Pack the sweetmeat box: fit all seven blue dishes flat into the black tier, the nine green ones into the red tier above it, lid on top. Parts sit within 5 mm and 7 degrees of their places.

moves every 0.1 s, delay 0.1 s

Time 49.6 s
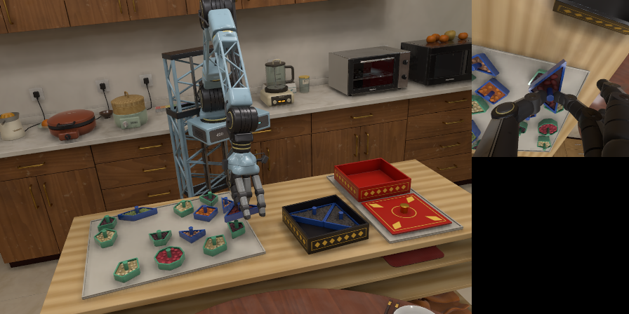C523 R491664537489599487548494412009t500482675i530595676m500514678r470608670e482517630

R517498493500481499500
R516498493500481500500
R516499493500481500500
R517500493500481499500
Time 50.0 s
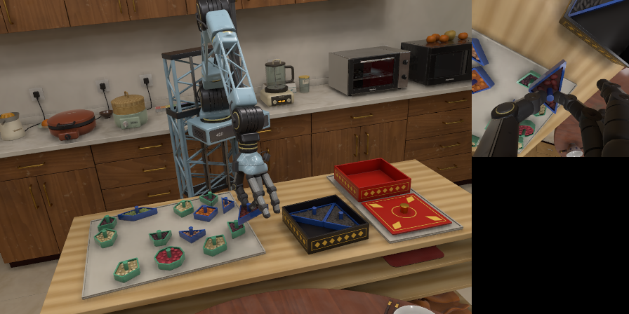C523 R498664534494599485571494430009t500482675i530595676m500514678r470608670e479519628

R517500493499481499500
R517500493499480500500
R517499494500480500500
R516499493500481500500
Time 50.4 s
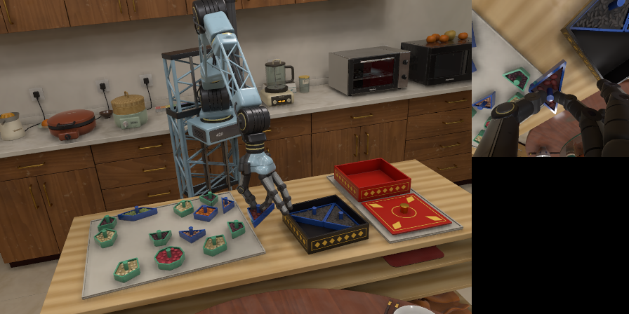C523 R506664532499599483589494454009t500482675i530595676m500514678r470608670e476520626

R516499492500481500500
R516500493500481499500
R517500493500481499500
R516499493500481500500
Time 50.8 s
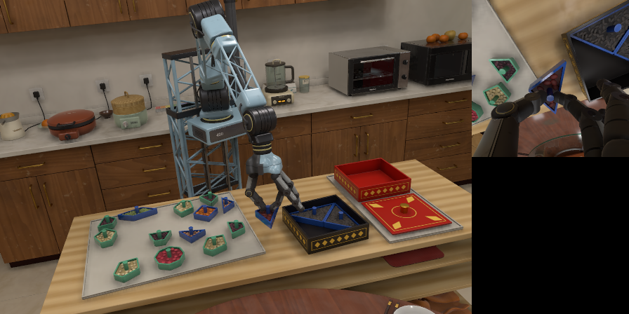C523 R513664529503599484598494482009t500482675i530595676m500514678r470608670e473523622

R517499493500481500500
R517500492499481499500
R516500493500481499500
R516500493500481500500
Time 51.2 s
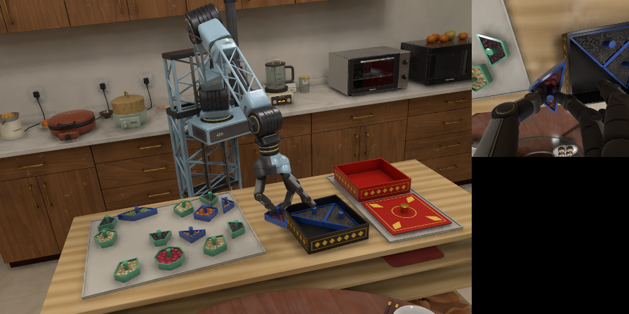C523 R521664526508599486599494511009t500482675i530595676m500514678r470608670e470527617

R517499493499481500500
R517499493500481500500
R517499492500481500500
R516500492500481499500
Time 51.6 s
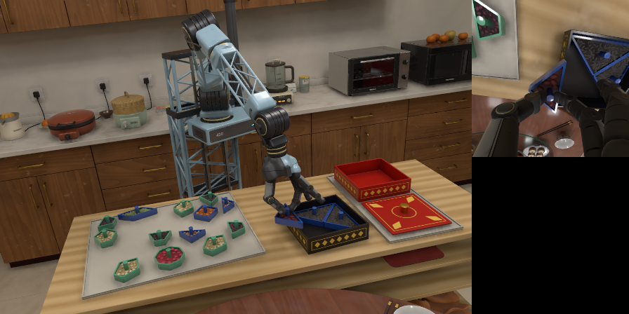C523 R528664523511599489592494539009t500482675i530595676m500514678r470608670e468533613

R516500493500481499500
R516500493500481500500
R518500493499481500500
R518500493499481500500
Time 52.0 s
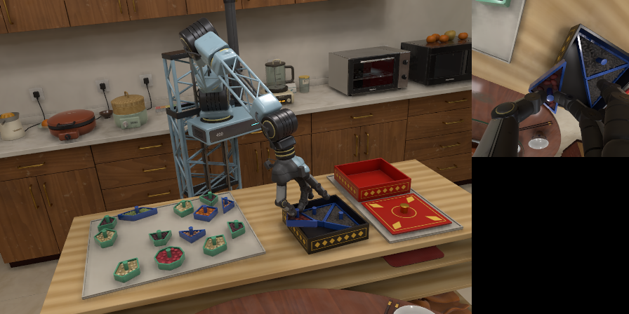C523 R535664520514599493577494564009t500482675i530595676m500514678r470608670e466539607

R516500493500481500500
R516502492500482500500
R515503493500483499500
R512504495500487499500
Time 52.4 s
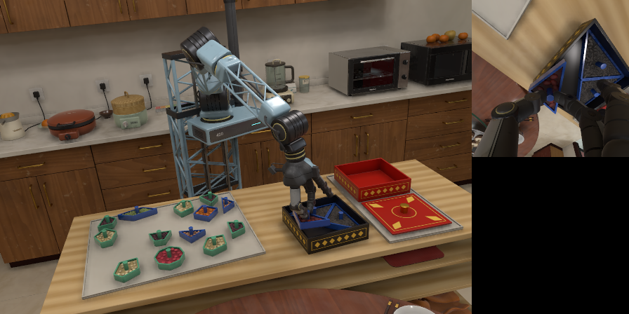C523 R543665517515599497555494583009t500482675i530595676m500514678r470608670e467547602

R507506497499491500500
R505504499499495500500
R502500500
hold
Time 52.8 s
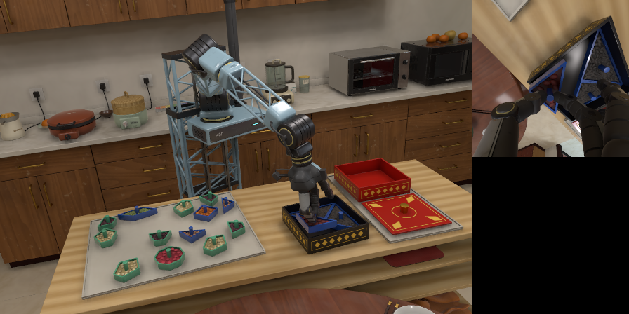C523 R547667516516599499542494591009t500482675i530595676m500514678r470608670e469552599

hold
R500506500500501501500
R500513500e502509494
R501518500501500501500
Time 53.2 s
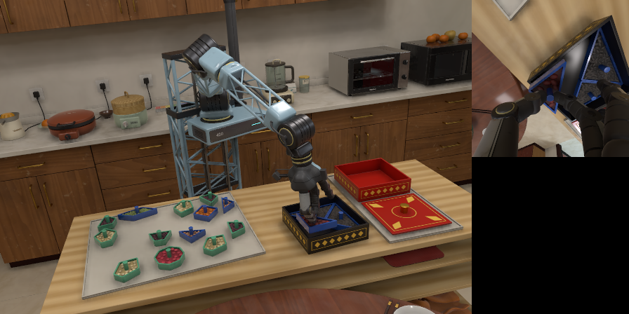C523 R547667516516599499542494590009t500482675i530595676m500514678r470608670e469552598

R500519500
R500517500
R500514500
R500513500
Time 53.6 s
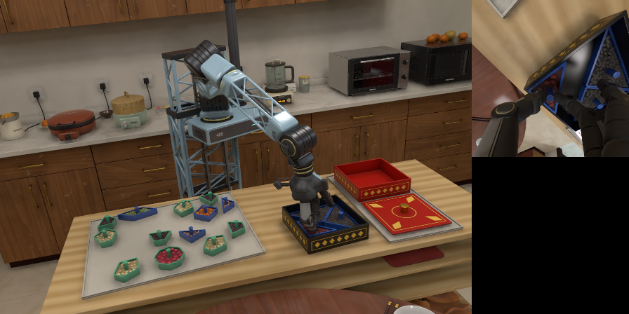C523 R547675516515599500542494590009t500482675i530595676m500514678r470608670e470557596

R500513501
R499512500
R499510500
R500506500
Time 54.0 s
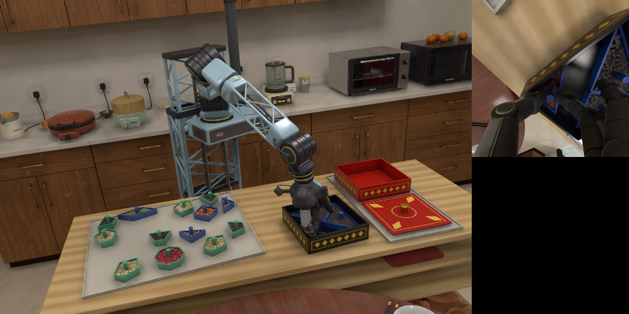C523 R547681516515599500542494590009t500482675i530595676m500514678r470608670e470560594

hold
hold
hold
R499500500t500504499m500494498
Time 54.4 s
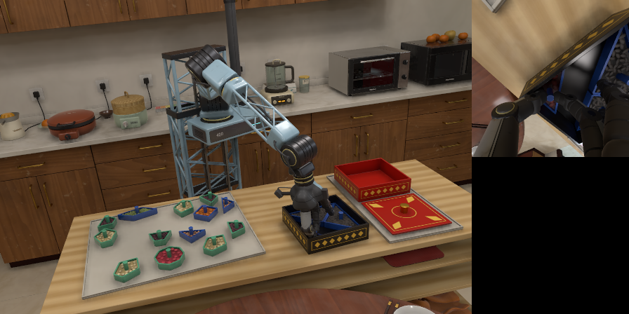C523 R547683516515599499542494590008t500483675i530595676m500515678r470608670e471560594

R499499500t500499500m500499500
R499498500m500501500
R499494500t500499500
R499485500t500499500m500500499
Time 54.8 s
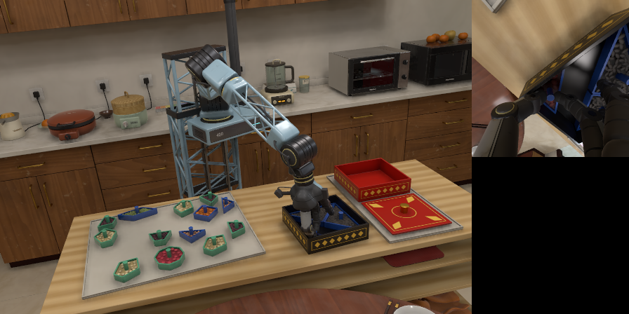C523 R547682516515599499542494590011t500482676i530595676m500516678r470608670e471560594

R497477501500501500500t500498500m500501500
R484476507500503501500t500496500i500504498m500504500r500502499
R468481514501505502500i500515492r500508494
R456488519502507502500t500497500i500520489r500507495
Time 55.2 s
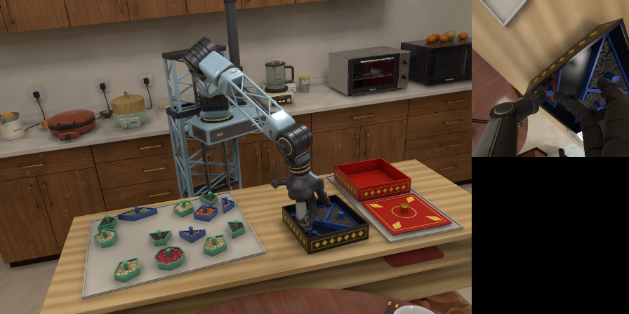C523 R542674517514599499545495589016t500479676i530596675m500518678r470608670e468554597

R451494522502507502500i500520488m500502500r500512490
R450497523502508502500i500515489r500510492
R449497522502508502500i500510492r500507495
R449499522503508502500r500506495
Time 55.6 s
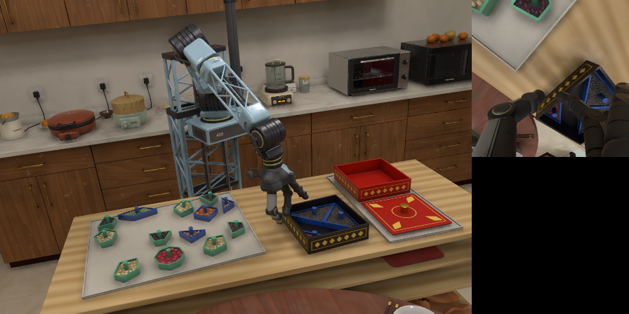C523 R521671526511599499555495583020t500477676i530619662m500521678r470616664e457542605

R449500522503508502500r500505496
R448500522503508503500i500503497r500506495
R449499522502507503500i500502498
R449500522502508502500i500502498
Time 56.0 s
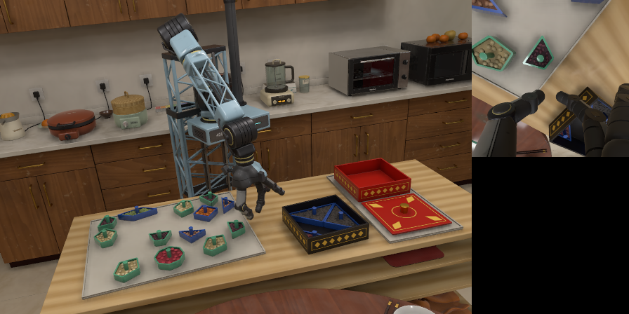C523 R498671535508600501565494576020t500477676i530622659m500521678r470623658e447534613

R449499522503508502500i500504496e477488519
R449499522503508502500
R449500522503508502500
R449500522503508502500
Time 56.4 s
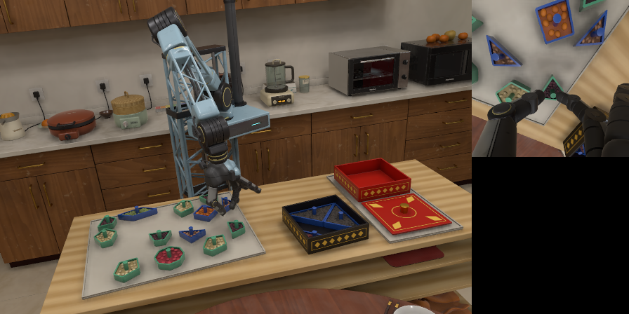C523 R475670544505600503574494567020t500477676i530622659m500521678r470625657e437528622

R449500522503508502500
R449500522503508502500
R449499522503508502500
R449500522503508502500
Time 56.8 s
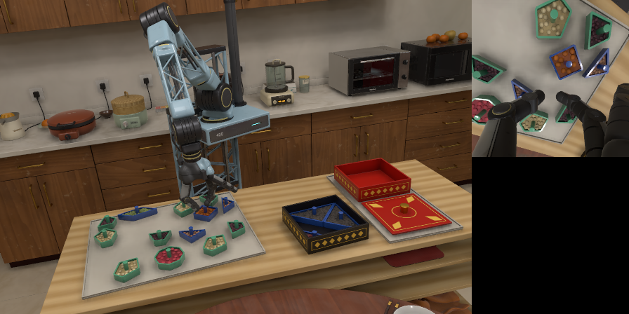C523 R453670553503600506582494557020t500477676i530622659m500521678r470625657e429523630

R449500522503508502500
R449500522503507502500
R449499522503507501500
R448500522503508501500
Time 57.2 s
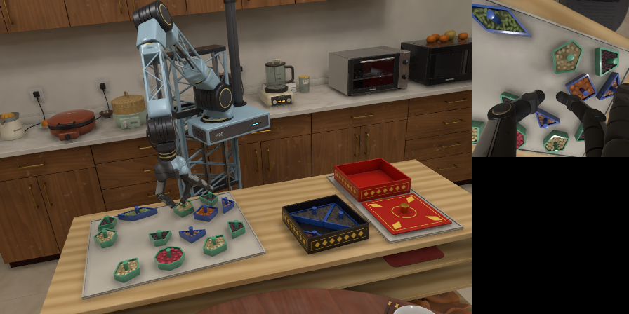C523 R430670562502600509588494548020t500477676i530622659m500521678r470625657e422521637

R448500522503509502500
R449500522503508502500
R450500522503508501500
R452503521502507501500
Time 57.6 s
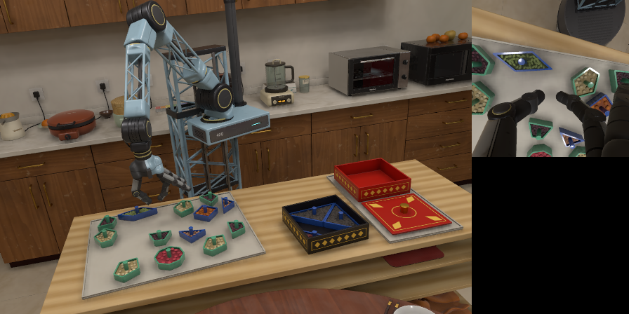C523 R408670571502599513593494536020t500477676i530622659m500521678r470625657e415520643

R456507519502507501500e481506508
R468512514502505501500
R480515509502503501500
R491510503
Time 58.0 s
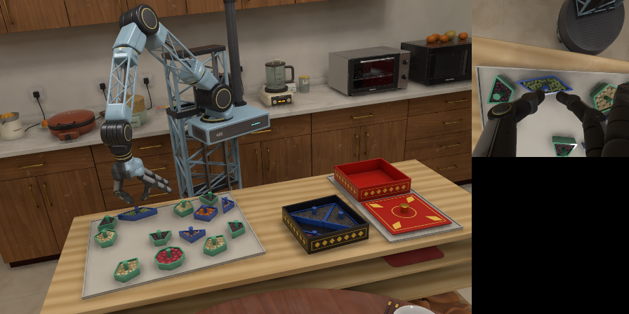C523 R391674577503599516596493527020t500477676i530622659m500521678r470625657e407523646

hold
hold
hold
R501507501
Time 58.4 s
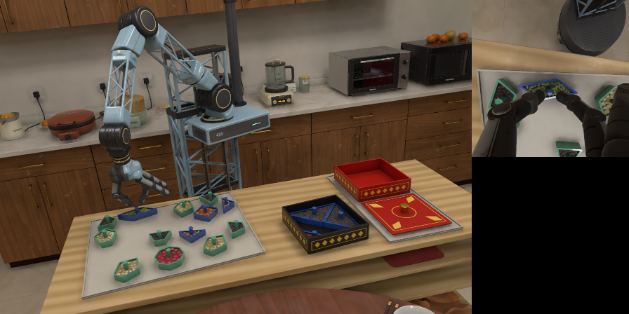C523 R389676578502599516596494527020t500477676i530622659m500521678r470625657e405524645

R501513501499500501500
R500516500
R500513500
R500508500
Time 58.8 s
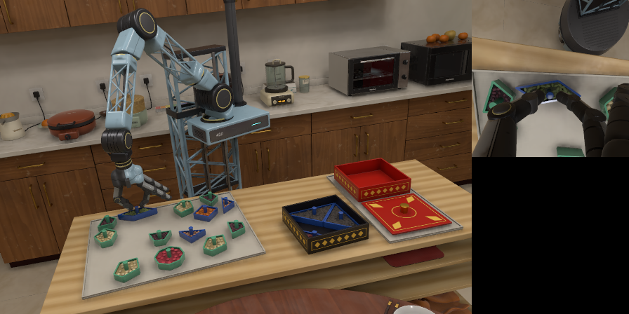C523 R389681578501599516596495527020t500477676i530622659m500521678r470625657e405526643

hold
hold
Rt500501500i500503497m500498500
Rt500505500m500495500
hold
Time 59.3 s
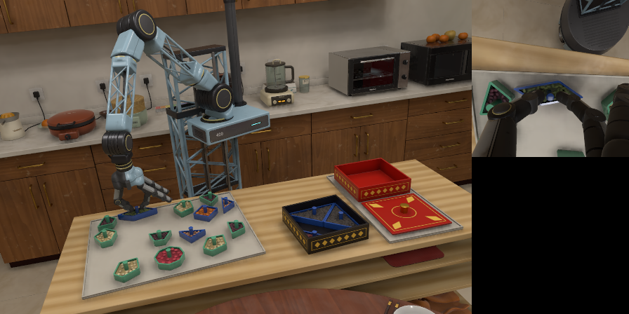C523 R389682578501599515596495527019t500478676i530622660m500520678r470625657e404527642

Ri500503497m500495500
Rt500505500m500495500
Rt500499500m500495500
Rt500502499i500503497m500495498r500499501
Rt500505498i500500499m500491496r500496503
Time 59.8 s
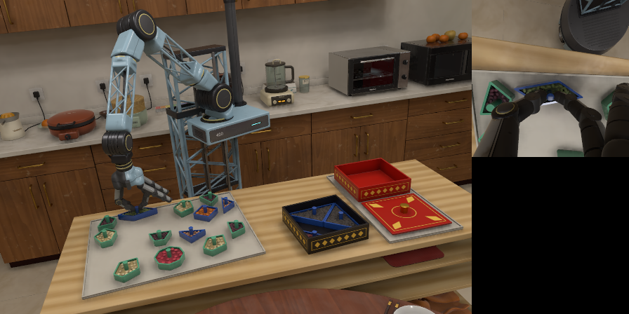C523 R390682578501599515596495527011t500481676i530621661m500515679r470625657e404527642

Rt500509496i500496503m500488494r500492507
Ri500494505r500493506
Rt500510497i500494504m500488495r500492506
Rt500509497i500496503r500492506
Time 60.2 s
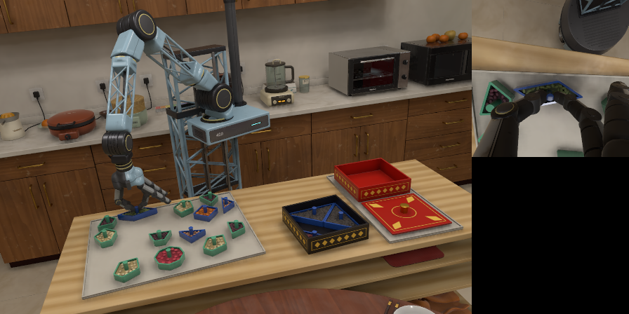C523 R389682578501599515596495527009t500482675i530613667m500514678r470618663e404527642

Ri500497502r500492506
R500498501i500495503r500492505
R500488501i500497502
R502477500i500497502r500497502
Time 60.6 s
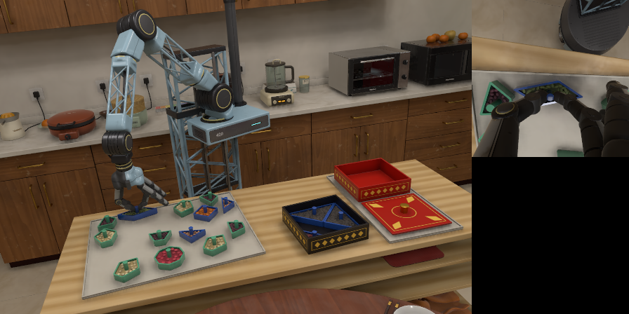C523 R389682578501599516596495527008t500482675i530607670m500514678r470608670e404527642

R512468496500501500500i500497502r500495503
R523465492i500498501
R536471486501501500500r500497501
R546480484501502500500r500498501
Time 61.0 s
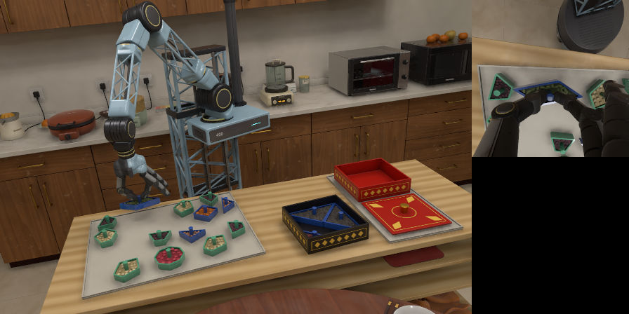C523 R396668576501599515596495526008t500482675i530605672m500514678r470602673e410520647

R551489482i500498501r500498501
R552493481500502499500i500497501r500496502
R552496481500502499500
R552498481500502500500i500497502
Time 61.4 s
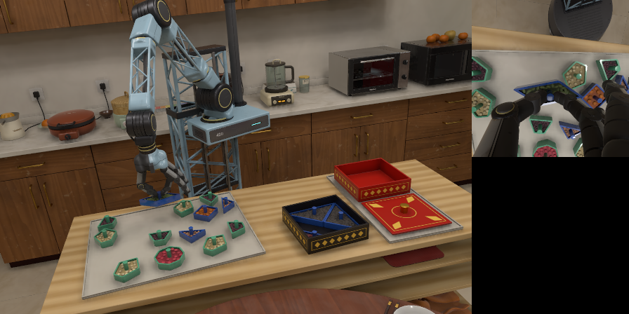C523 R418664569502599516597495523008t500482675i530602673m500514678r470599675e420517643

R553499481i500495502r500498501
R553499481500502499500e515504484
R552499481500502499500i500498501e515506484
R552500481i500497501r500499500
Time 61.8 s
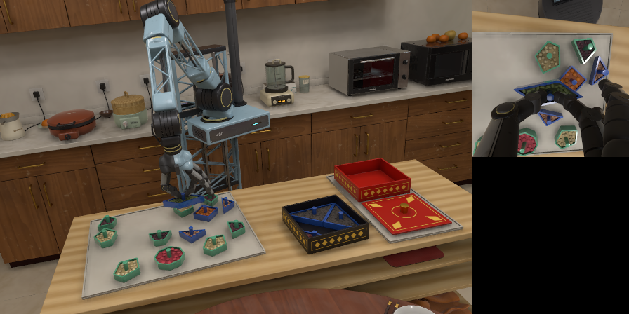C523 R441664561502599516598495520008t500482675i530597675m500514678r470597676e429518637

R553500481500501500500
R552500482500502500500
R551499481499502499500r500498501
R552499482499502499500
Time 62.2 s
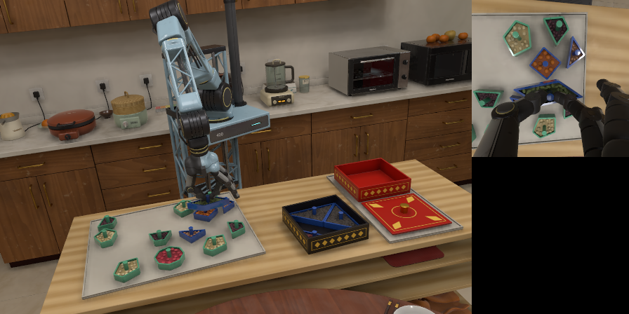C523 R464664554502599516598495518008t500482675i530594676m500514678r470596676e438521629

R553500482500502500500
R553500481500502500500
R552500481
R551499482499502499500
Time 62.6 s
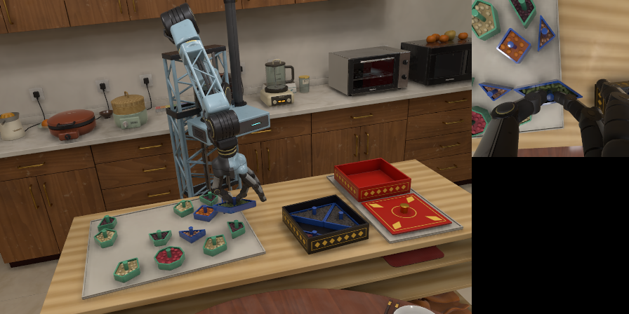C523 R487664546502599516599495515008t500482675i530594676m500514678r470594677e449525621

R552499481
R553500481500502500500
R552500481500502500500
R552500482
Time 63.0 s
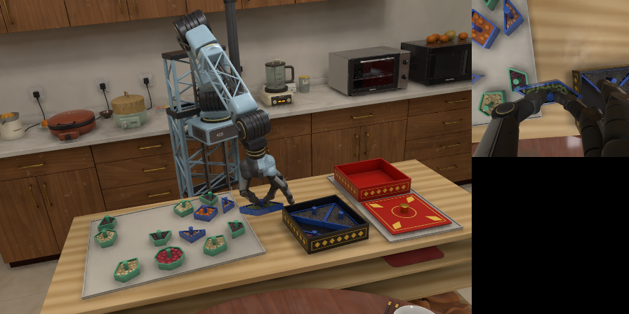C523 R510664539503599516599495512008t500482675i530594676m500514678r470594677e461531614

R552499482499501499500
R553499481499502499500
R552500481499502500500
R552500482499502500500e530525484
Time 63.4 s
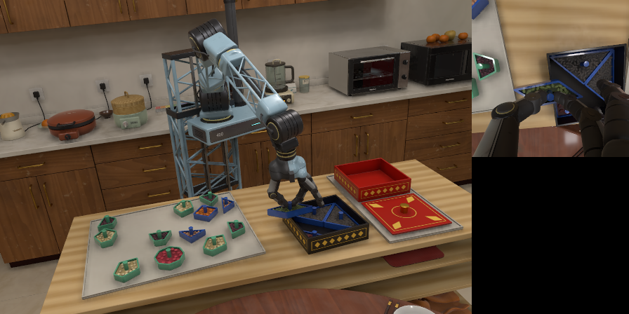C523 R533664531504599516599495510008t500482675i530594676m500514678r470594677e474540607

R552500482499502500500
R551500481500502499500
R550501482500502499500
R545502484
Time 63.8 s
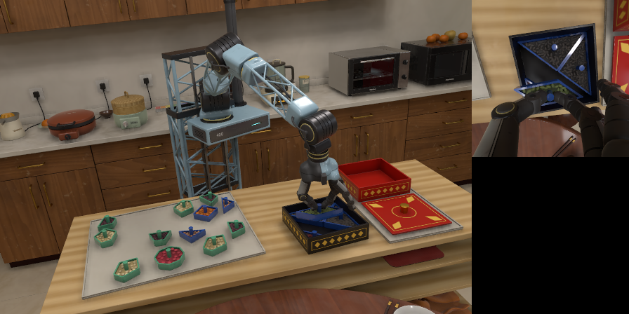C523 R556664524504599516600495507008t500482675i530594676m500514678r470594677e488552601

R535505488499501500500
R524507492
R511505495
hold
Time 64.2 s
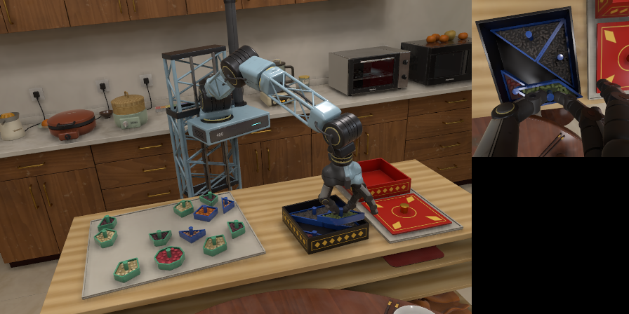C523 R570667520504599516600495506008t500483675i530594676m500514678r470594677e501564598

R499499500
hold
R500501500
R499505500
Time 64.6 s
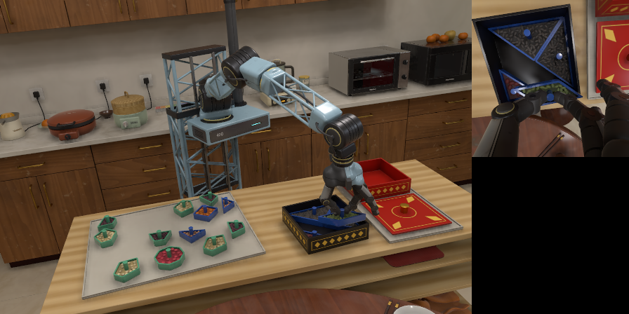C523 R570667520504599515600495506008t500482675i530594676m500514678r470594677e501564598

R500512500500501499500
R500517500
R500519500
R500517501
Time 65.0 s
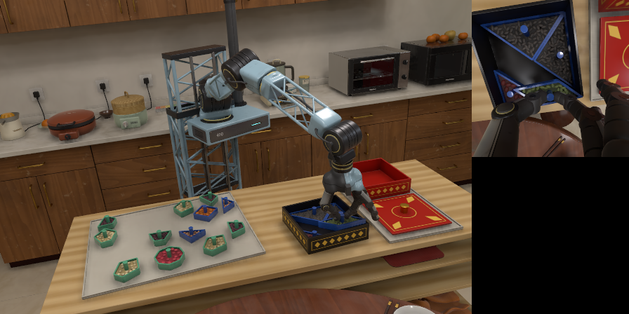C523 R570672519505599515600494505008t500482675i530594676m500514678r470594677e501566597

R500514501
R500512500499500500500
R500512500
R500512500
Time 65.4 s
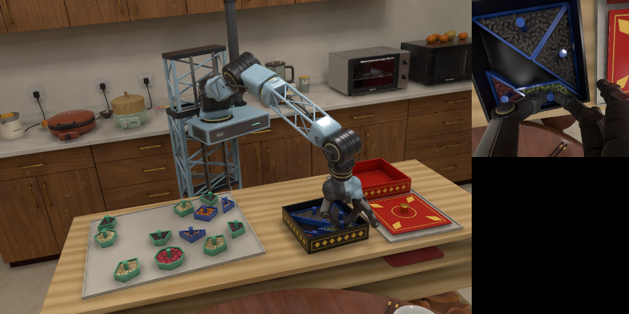C523 R570679520505599515600494505008t500482675i530594676m500514678r470594677e502569596

R500511500
R500506500
hold
hold
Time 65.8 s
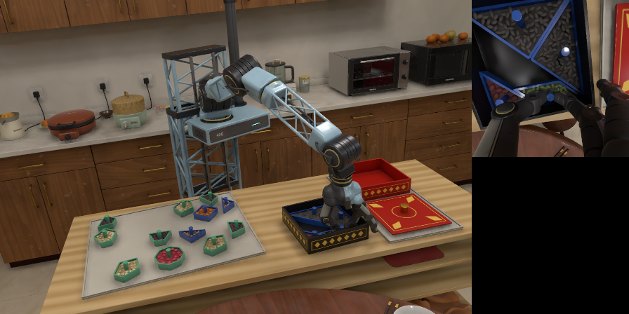C523 R570683519505599515600494505008t500483675i530594676m500514678r470594677e502571595

Rt500506498m500491497
R500499501t500502499m500497499
R500497500t500499500m500501500
R500494500
R500486500t500499500
R497479501t500499500m500500499
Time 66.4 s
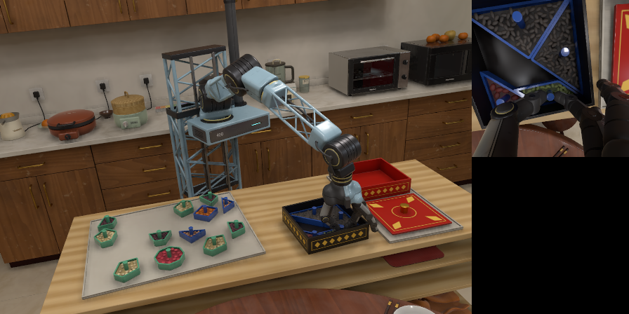C523 R570682520505599515600494505012t500481676i530594676m500516678r470594677e502570595

R484477503t500497500i500506497m500504500r500506497
R470480505499500500500t500496500i500516491m500505500r500517491
R457486506i500517491r500519489
R450492508499500499500i500516490r500516490
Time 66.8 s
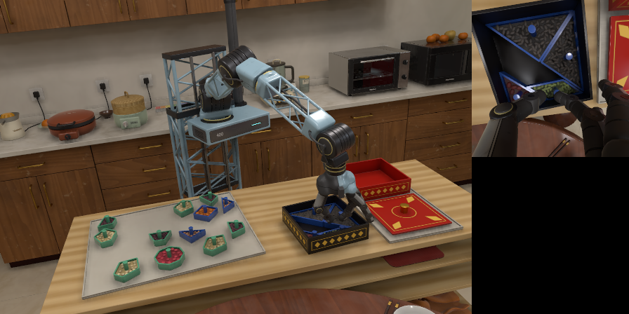C523 R561672521505599513600494505017t500478676i530604671m500519678r470605672e493558599

R447497508499501499500i500514490m500501500r500513490
R447497509498501500500i500512491r500511491
R448498509i500509493r500508493e464478510
R448499509499500500500i500505496r500505496e464481510
